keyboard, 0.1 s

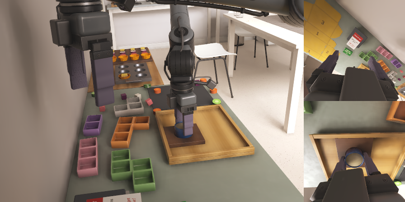R 69 466 827, 1 100 1, -29 -1 96, 55. L -113 180 463, -3 100 -6, -57 3 82, 94. Base. Camera 517, -3 41 91, 100 7 0

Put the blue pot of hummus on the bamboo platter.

R> z11
